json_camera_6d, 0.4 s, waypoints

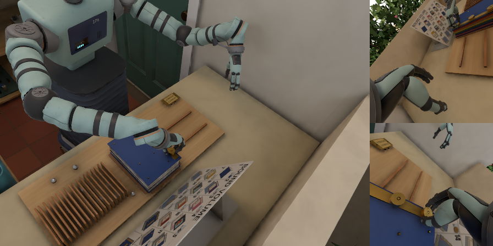R -45 96 889, -10 62 78, 89 -29 35, 21, tips 13 21 105, 20 55 106, 6 55 105. L 182 -168 1039, -10 62 78, -19 -78 59, 60, tips 13 -3 104, 18 -76 105, 4 -76 105. Base. Camera 858, 10 -61 -78
{"right": {"position": [-0.045, 0.096, 0.889], "rotation": [-0.436, -0.733, 0.522, 0.894, -0.286, 0.345], "gripper": 0.021, "thumb": [0.013, 0.021, 0.105], "index": [0.020, 0.055, 0.106], "middle": [0.006, 0.055, 0.105]}, "left": {"position": [0.182, -0.168, 1.039], "rotation": [-0.976, 0.087, -0.199, -0.191, -0.783, 0.591], "gripper": 0.060, "thumb": [0.013, -0.003, 0.104], "index": [0.018, -0.076, 0.105], "middle": [0.004, -0.076, 0.105]}, "base": [0.000, 0.000, 0.000]}

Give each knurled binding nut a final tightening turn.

{"right": {"position": [-0.045, 0.096, 0.890], "rotation": [-0.062, -0.788, 0.613, 0.992, 0.018, 0.123], "gripper": 0.001, "thumb": [0.015, 0.048, 0.095], "index": [0.019, 0.044, 0.101], "middle": [0.005, 0.045, 0.100]}, "left": {"position": [0.182, -0.168, 1.039], "rotation": [-0.976, 0.093, -0.199, -0.195, -0.784, 0.589], "gripper": 0.060, "thumb": [0.013, -0.004, 0.104], "index": [0.018, -0.076, 0.105], "middle": [0.004, -0.076, 0.105]}, "base": [0.000, 0.000, 0.000]}
